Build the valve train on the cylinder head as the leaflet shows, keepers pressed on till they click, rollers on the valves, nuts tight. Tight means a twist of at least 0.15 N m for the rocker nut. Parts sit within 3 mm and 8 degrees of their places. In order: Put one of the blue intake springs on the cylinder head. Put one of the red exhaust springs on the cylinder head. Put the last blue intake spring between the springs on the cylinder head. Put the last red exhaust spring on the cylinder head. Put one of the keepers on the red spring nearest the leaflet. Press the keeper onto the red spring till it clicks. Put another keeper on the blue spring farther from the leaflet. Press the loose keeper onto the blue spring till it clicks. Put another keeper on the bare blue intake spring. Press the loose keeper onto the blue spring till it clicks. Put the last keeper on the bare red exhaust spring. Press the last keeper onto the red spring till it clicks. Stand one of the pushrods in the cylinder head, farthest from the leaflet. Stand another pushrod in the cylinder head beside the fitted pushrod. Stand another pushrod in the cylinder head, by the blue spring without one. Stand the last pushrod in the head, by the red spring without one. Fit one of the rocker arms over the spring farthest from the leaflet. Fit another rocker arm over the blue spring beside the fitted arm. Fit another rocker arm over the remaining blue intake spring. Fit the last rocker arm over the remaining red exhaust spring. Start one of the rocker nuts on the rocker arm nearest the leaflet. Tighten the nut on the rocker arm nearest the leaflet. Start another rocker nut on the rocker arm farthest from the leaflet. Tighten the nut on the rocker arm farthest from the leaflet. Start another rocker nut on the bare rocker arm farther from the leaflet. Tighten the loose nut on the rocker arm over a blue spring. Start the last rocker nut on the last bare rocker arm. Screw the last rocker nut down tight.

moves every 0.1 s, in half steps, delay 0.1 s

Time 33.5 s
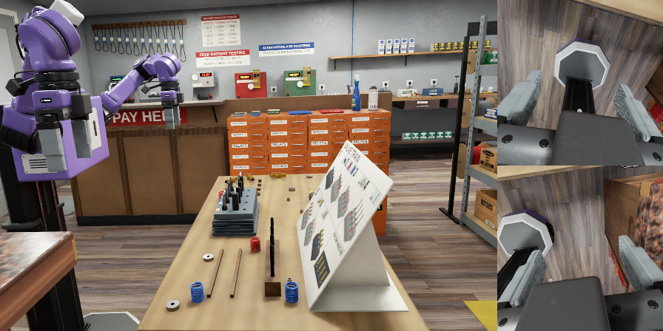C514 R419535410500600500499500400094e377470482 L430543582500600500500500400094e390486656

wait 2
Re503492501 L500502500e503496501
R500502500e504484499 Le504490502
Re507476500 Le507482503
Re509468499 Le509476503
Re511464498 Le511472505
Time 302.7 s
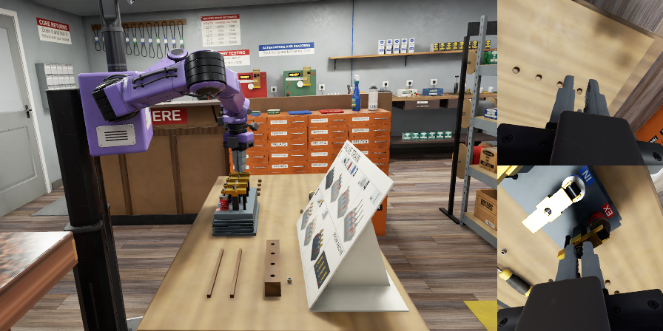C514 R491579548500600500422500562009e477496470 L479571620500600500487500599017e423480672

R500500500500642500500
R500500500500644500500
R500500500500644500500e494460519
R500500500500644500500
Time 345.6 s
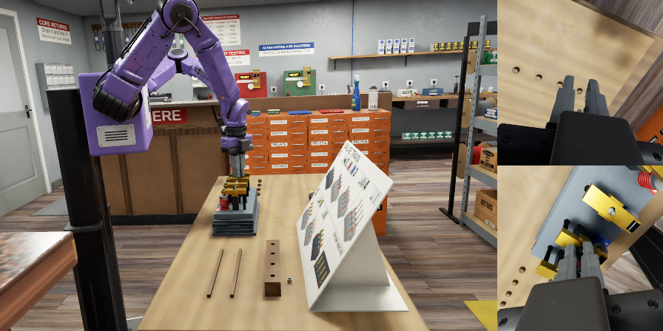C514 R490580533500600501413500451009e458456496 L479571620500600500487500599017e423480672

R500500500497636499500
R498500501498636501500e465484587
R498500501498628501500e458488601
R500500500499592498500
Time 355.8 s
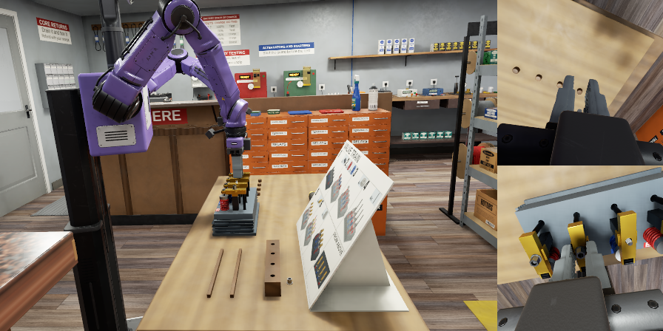C514 R489580533500600500500500400017e460459489 L479571620500600500487500599017e423480672

R500500500500360500500
R500500500500360500500e523550434
R500500500500360500500
R500500500500362500500e518550444
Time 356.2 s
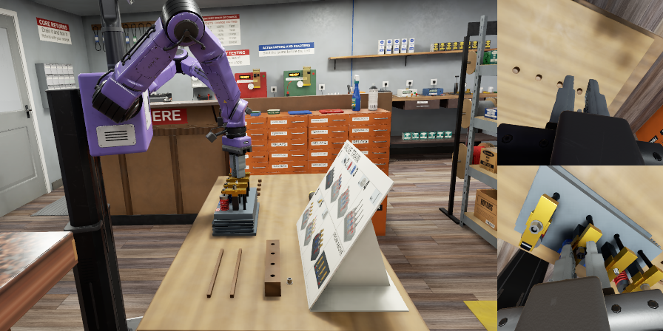C514 R489580533500600500579500439017e465469476 L479571620500600500487500599017e423480672

R500500500500362500500
R500500500500362500500e513550455
R500500500500360500500
R500500500500360500500
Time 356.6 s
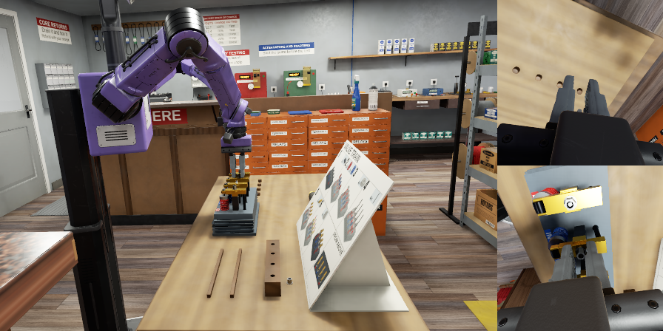C514 R490580533500600500599500514017e467477468 L479572620500600500487500599017e423480672

R500500500500360500500e506544467
R500500500500362500500
R500500500500362500500
R500500500502384499500e504534478
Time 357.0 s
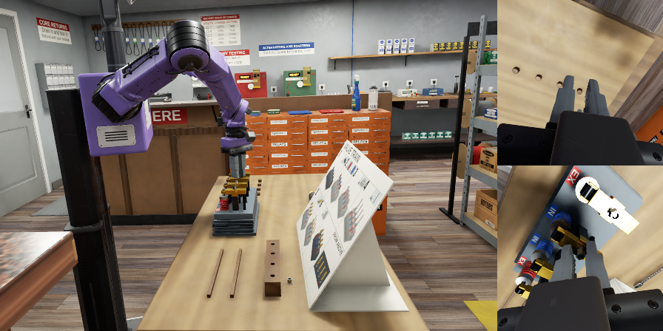C514 R490580533500600500559500581017e469483463 L479571620500600500487500599017e423480672

R500500500502426499500
hold
hold
R500500500500500500483
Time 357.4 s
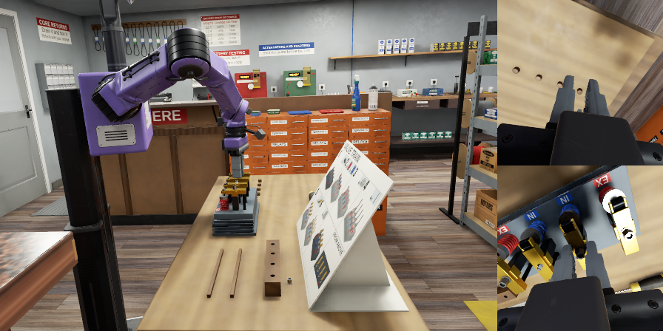C514 R490580533500600500529500596017e469486461 L479571620500600500487500599017e423480672

hold
hold
hold
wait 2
R500500500500544500500
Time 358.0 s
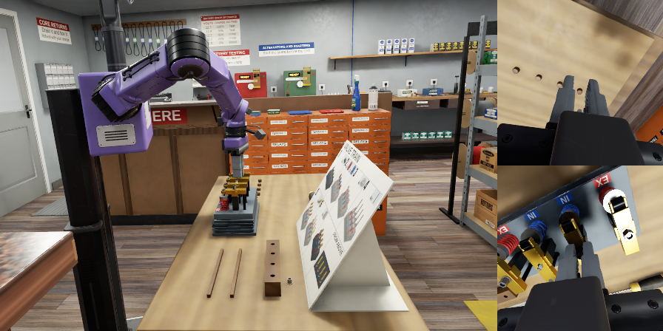C514 R490580533500600500530500595009e469486461 L479571620500600500487500599017e423480672

R500500500500590500500e497476514
R500500500500626500500
R500500500500638500500e494462526
R500500500498640501500
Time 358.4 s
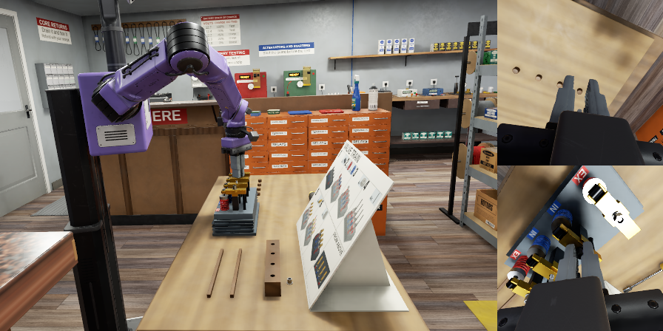C514 R490580533500600501578499563009e468481464 L479571620500600500487500599017e423480672

R500500500498642501500e494460533
R500500500498642501500
R500500500500642500500
R500500500500640500500e487452545
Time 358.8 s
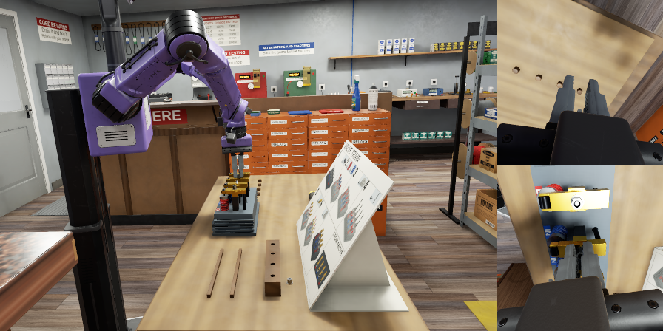C514 R490580533500600500599500486009e467474470 L479571620500600500487500599017e423480672

R500500500500640500500
R500500500498640501500e484454552
R500500500498642501500
R500500500498642501500e480454562
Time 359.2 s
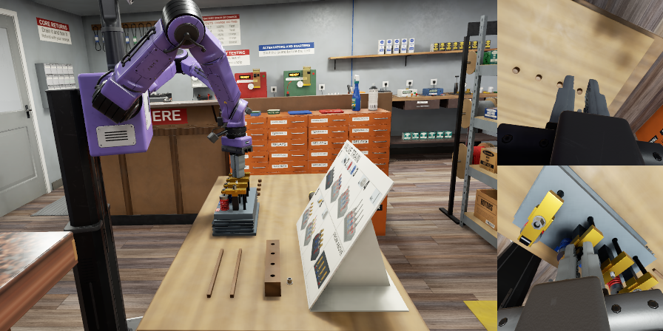C514 R490580533500600500558500419009e464466479 L479572620500600500487500599017e423480672

R500500500500642500500
R500500500500640500500e476460567
R500500500499640498500
R500500500499640498500e474468571
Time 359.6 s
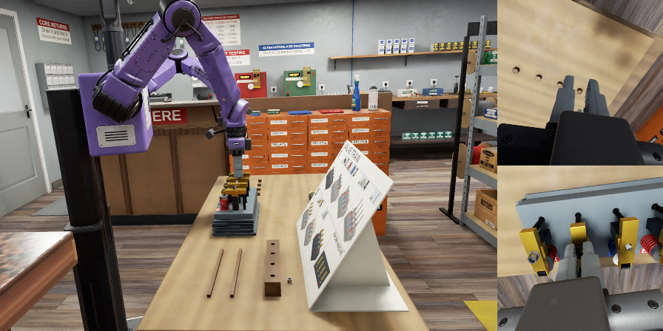C514 R490580533500600500481500402009e460459490 L479571620500600500487500599017e423480672

R500500500499640498500
R500500500500640500500
R500500500500640500500
R500500500500640500500e473486564
